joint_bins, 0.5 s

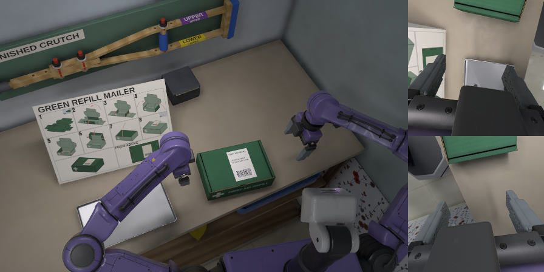R joints 132 46 64 104 -25 -101 -13, 470 -166 982, -1 14 -99, 100 10 0, 94. L joints 124 67 81 122 -39 -108 5, 438 224 993, 22 -12 -97, -97 -10 -21, 94. Torso joints 625. Base. Camera -110 333 2110, 50 -15 -85, -19 -98 7

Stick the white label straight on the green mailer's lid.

done
